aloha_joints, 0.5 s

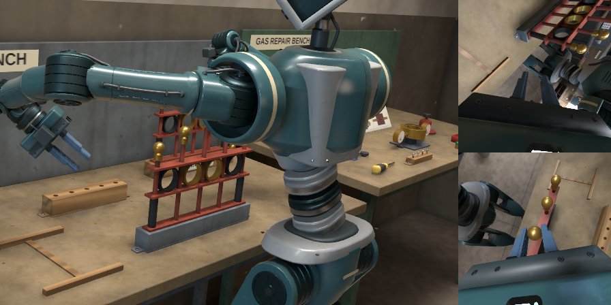R joints 73 30 -61 115 -74 86 -36, 326 0 326, -29 49 -82, 86 50 0, 27. L joints 100 61 -122 75 -36 100 -34, 387 339 238, -52 -58 -62, -39 -49 78, 26. Torso joints 433. Base. Camera -728 1134 700, 62 -73 -29, -73 -67 12
[1.753, 1.067, -2.122, 1.310, -0.632, 1.738, -0.590, 0.24, 1.278, 0.526, -1.071, 2.005, -1.290, 1.508, -0.635, 0.24, 0.433, 0.000, 0.000, 0.000]

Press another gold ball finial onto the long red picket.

[1.752, 1.063, -2.123, 1.306, -0.631, 1.739, -0.591, 0.24, 1.253, 0.533, -1.087, 2.008, -1.315, 1.493, -0.652, 0.00, 0.433, 0.000, 0.000, 0.000]
